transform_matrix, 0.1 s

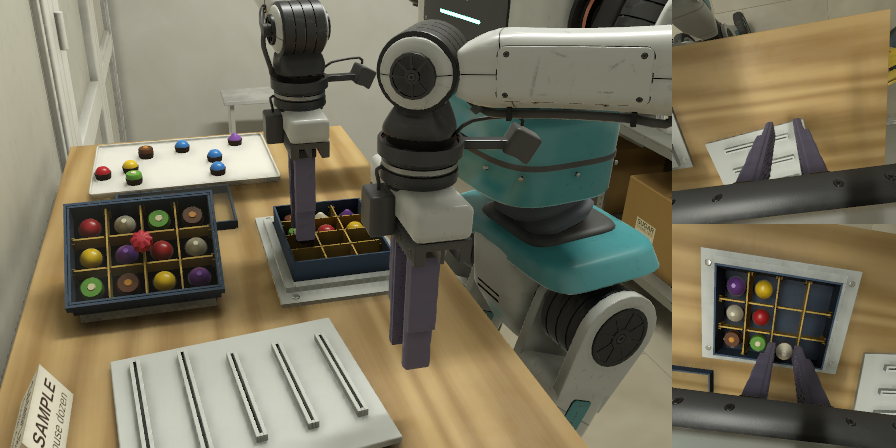R 377 18 59, 0 -1 -100, 15 99 -1, 26. L 385 339 87, 0 0 -100, 16 99 0, 28. Base. Camera 647 807 475, -33 -83 -45, -93 37 0
right matrix: -0.988 0.154 -0.002 0.377 0.154 0.988 -0.006 0.018 0.001 -0.006 -1.000 0.059; gripper: 0.026
left matrix: -0.988 0.156 0.002 0.385 0.156 0.988 0.003 0.339 -0.002 0.003 -1.000 0.087; gripper: 0.028
base: 0.000 0.000 0.000

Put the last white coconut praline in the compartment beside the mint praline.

right matrix: -0.988 0.153 -0.001 0.378 0.153 0.988 -0.001 0.017 0.001 -0.001 -1.000 0.049; gripper: 0.025
left matrix: -0.988 0.155 0.004 0.385 0.155 0.988 0.002 0.339 -0.003 0.003 -1.000 0.087
